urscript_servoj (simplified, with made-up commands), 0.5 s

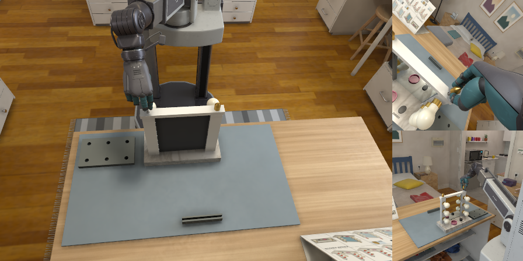R joints 14 109 85 15 -75 -25, 654 -93 335, 2 -1 -100, 98 20 1, 14, tips 15 33 122, 23 60 122, 6 62 123, -8 30 70, -17 31 62. Torso joints 638. Base. Camera 1184 1 973, -56 7 -83, 5 100 5
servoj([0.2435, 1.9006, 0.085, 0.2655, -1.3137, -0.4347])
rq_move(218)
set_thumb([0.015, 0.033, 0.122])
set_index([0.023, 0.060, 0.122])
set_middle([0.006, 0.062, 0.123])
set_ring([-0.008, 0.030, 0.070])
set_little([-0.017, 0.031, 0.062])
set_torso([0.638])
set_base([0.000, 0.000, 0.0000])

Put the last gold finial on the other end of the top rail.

servoj([0.2418, 1.8708, 0.078, 0.2628, -1.2771, -0.4452])
rq_move(255)
set_thumb([0.017, 0.046, 0.116])
set_index([0.023, 0.053, 0.120])
set_middle([0.006, 0.054, 0.120])
set_ring([-0.009, 0.029, 0.067])
set_little([-0.017, 0.031, 0.060])
set_base([0.000, 0.000, -0.0001])
